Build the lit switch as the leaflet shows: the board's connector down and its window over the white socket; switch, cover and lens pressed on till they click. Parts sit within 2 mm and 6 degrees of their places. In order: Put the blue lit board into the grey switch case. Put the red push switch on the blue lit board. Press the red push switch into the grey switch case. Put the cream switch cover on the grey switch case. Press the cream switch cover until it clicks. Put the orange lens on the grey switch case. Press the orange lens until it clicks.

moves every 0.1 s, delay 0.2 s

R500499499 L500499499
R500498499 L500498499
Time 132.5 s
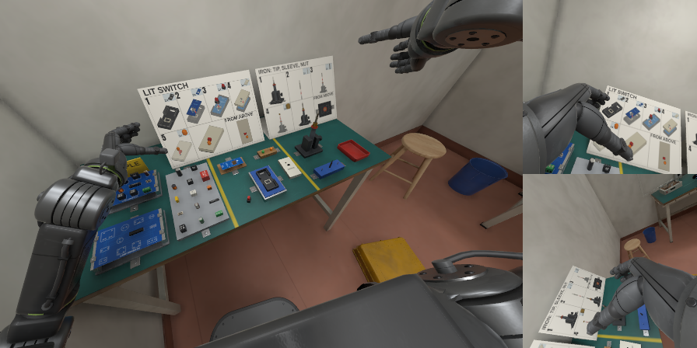C549 R554526350461537584592525531081t513490603i518589604m503590605r489590602l476588586e604507255 L428570335545537581577531444081t513510603i518411604m503411605r489410602l476412586e395613240 E485549

R500494499e500495500 L500494499e500495500
R500489498e500489500 L500489499e500489500
R500482498e500482500 L500483499e500483499
R500476498e500477500 L500477498e500477500
R500470499e499473500 L500471498e500473502
R500467499e499471500 L500466499e499470504
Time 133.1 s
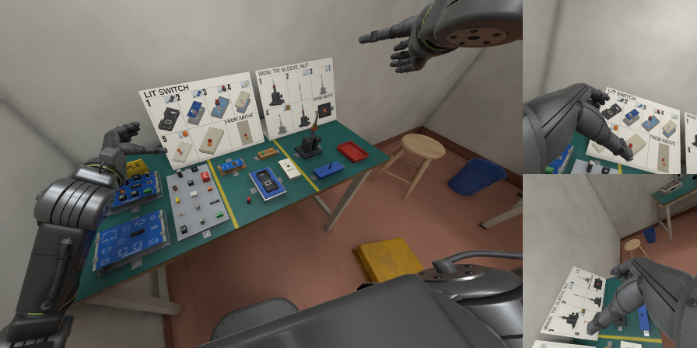C549 R555526350461537584592525531081t513490603i518589604m503590605r489590602l476588586e604507255 L428569335545537581577531443081t513510603i518411604m503411605r489410602l476412586e395613240 E485549

R500467499e499470500 L500466499e500470504
R500469498e499471500 L500469499e500471502
R500470498e499471500 L500471499e500472501
R500471498e499472501 L500471499e500472500
R500470499e499471501 L499470499e500471500
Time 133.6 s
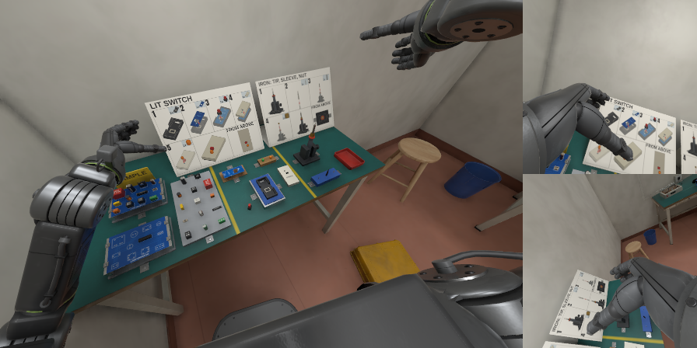C549 R555525350461538584592525531081t513490603i518589604m503590605r489590602l476588586e604506255 L428568335545537581577531443081t513510603i518411604m503411605r489410602l476412586e395611241 E485549

R500470499e500471501 L499470499e500471500
R500471499e500471501 L500471499e500472499
R500471499e500471501 L500471499e500472500
R500471498e499471501 L500471498e500472500
R500472498e500472501 L500472498e500472499
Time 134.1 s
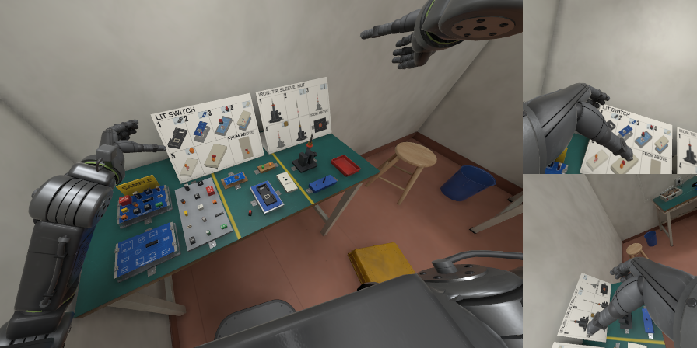C549 R555525350461538584592525531081t513490603i518589604m503590605r489590602l476588586e604507255 L428568335545537581577531443081t513510603i518411604m503411605r489410602l476412586e395612241 E485549

R499472498e500471501 L500472499e500472499
R499470499e499471501 L500470499e500471500
R500470499e499471501 L500471499e500471500
R500471499e500471500 L500472499e500472500
R500472498e500472500 L500472499e500472499
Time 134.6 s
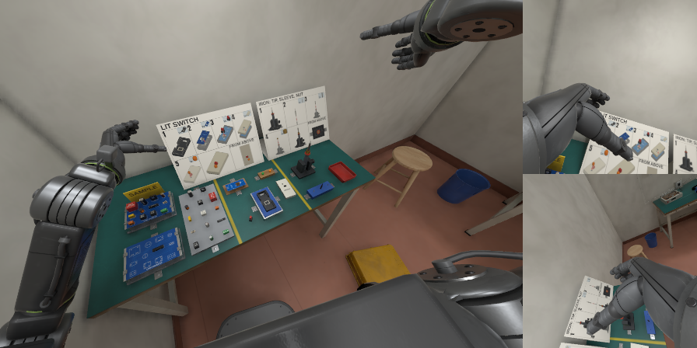C549 R554525350461537584592525531081t513490603i518589604m503590605r489590602l476588586e604507255 L428568335545537581577531443081t513510603i518411604m503411605r489410602l476412586e395612241 E485549

R500472498e500472500 L500472498e500472500
R500472498e500472501 L500472498e500473500
R500472499e500472501 L500472498e500473500
R500475499e500473501 L500474499e501474498
R500479499e501474502 L500479499e501476495
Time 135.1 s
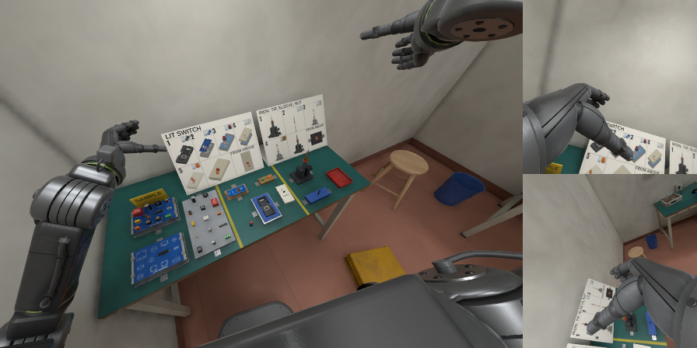C549 R554525350461538584592525531081t513490603i518589604m503590605r489590602l476588586e604507255 L428568335545537581577531443081t513510603i518411604m503411605r489410602l476412586e395612241 E485549

R500485498e501481502 L500485499e501482496
hold
hold
hold
L499498499
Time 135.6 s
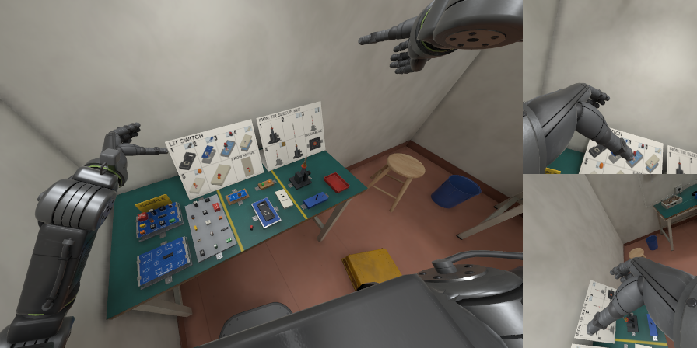C549 R555527350461538584592525531081t513490603i518589604m503590605r489590602l476588586e604507255 L429570335545537581577531443081t513510603i518411604m503411605r489410602l476412586e395613240 E485548

hold
hold
hold
B502498497
B507493487
B513486473
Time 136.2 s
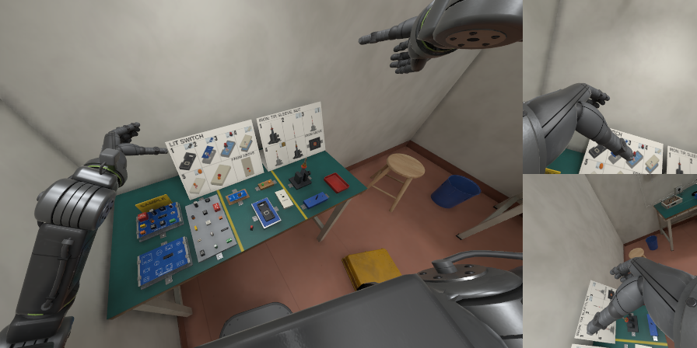C549 R555527349461537584592525531081t513490603i518589604m503590605r489590602l476588586e604507255 L428570335545537581577531443081t513510603i518411604m503411605r489410602l476412586e395613240 E485549

B520478460
B526471448
B531466438
B534462431
B535460427
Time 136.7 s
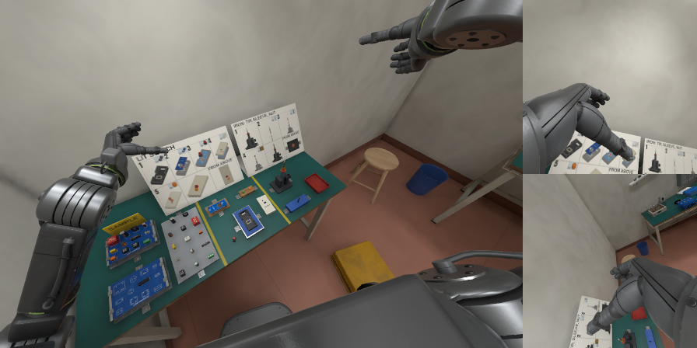C549 R555526350461537584592525531081t513490603i518589604m503590605r489590602l476588586e603508256 L429570335545537581577531443081t513510603i518411604m503411605r489410602l476412586e395613236 E485549

B535459426
B535460428
B533463433
B529467441
B524473451
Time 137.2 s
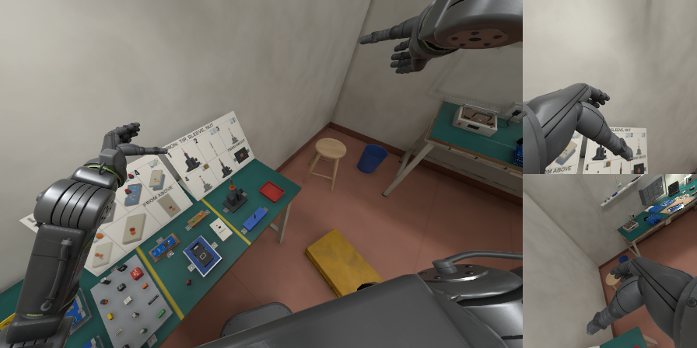C549 R555526349461537584592525531081t513490603i518589604m503590605r489590602l476588586e605508254 L428570334545537581577531443081t513510603i518411604m503411605r489410602l476412586e395613239 E485549

B519480463
B512488476
B505495490
hold
hold
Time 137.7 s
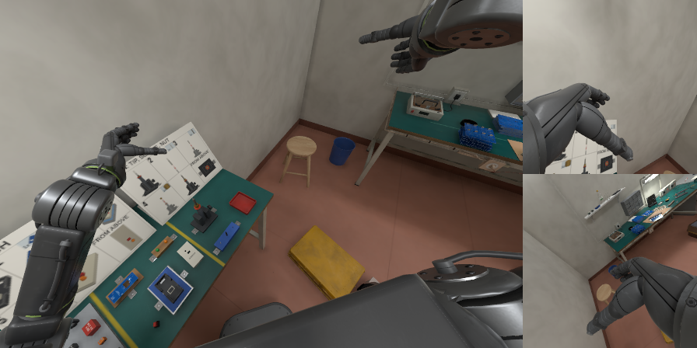C549 R554527349461537584592525531081t513490603i518589604m503590605r489590602l476588586e603507253 L428569334545537581577531443081t513510603i518411604m503411605r489410602l476412586e393613237 E485548

hold
hold
hold
hold
hold
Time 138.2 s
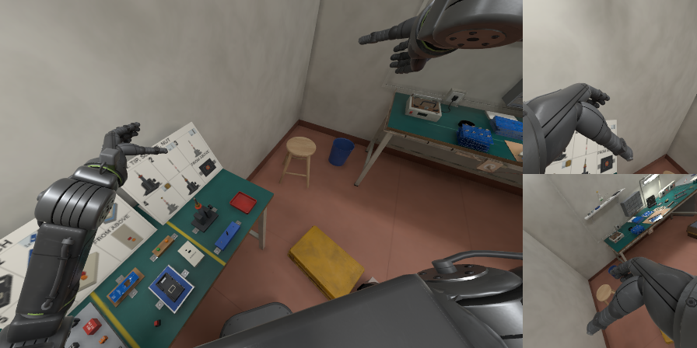C549 R555527350461538584592525531081t513490603i518589604m503590605r489590602l476588586e605507255 L428570335545537581577531443081t513510603i518411604m503411605r489410602l476412586e395613240 E485549

hold
hold
hold
hold
E502500
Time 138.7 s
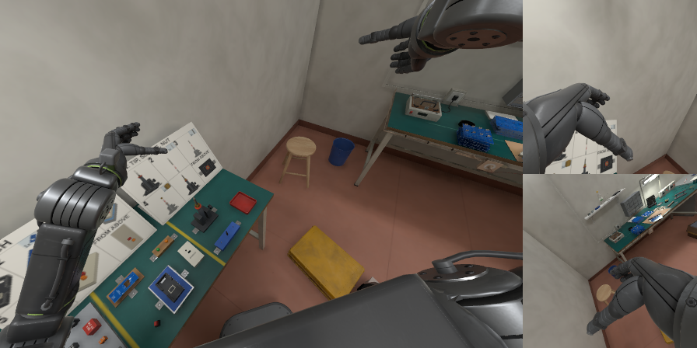C549 R555526349461537584592525531081t513490603i518589604m503590605r489590602l476588586e605507255 L428570335545537581577531443081t513510603i518411604m503411605r489410602l476412586e395613240 E485549

E516501
E543502
E577503
E609504
E631505
